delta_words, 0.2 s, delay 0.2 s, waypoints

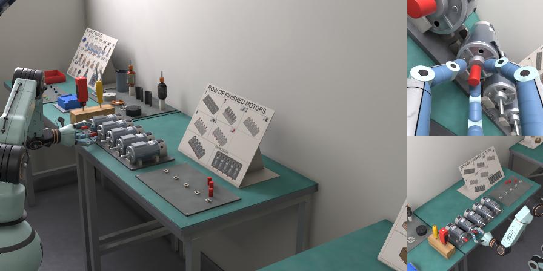R -457 878 2271, 83 14 53, 53 -49 -70, 27, tips 0 -21 147, 18 11 146, -19 11 147. Base. Camera 1722, 0 36 93, 100 0 0

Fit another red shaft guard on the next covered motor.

R left 4 near 2 open 2t500499500i501501500m499501500 B499500500
